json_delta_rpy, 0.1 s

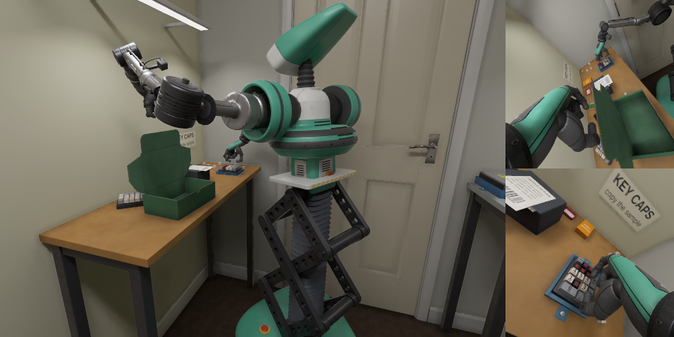R 544 -30 53, 0 0 -100, 82 57 0, 16, tips 17 25 106, 17 69 108, 7 43 74, -10 40 66, -21 39 59. L 329 439 326, 1 0 -100, -64 77 -1, 16, tips 17 -25 107, 17 -69 108, 7 -43 74, -10 -40 66, -21 -39 60. Base. Camera -607 755 392, 75 -60 -26, -62 -78 0

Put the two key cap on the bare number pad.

{"right": {"position": {"x": 1.1, "y": -3.2, "z": -0.3}, "rotation": {"roll": 0.0, "pitch": 0.1, "yaw": -0.2}}}
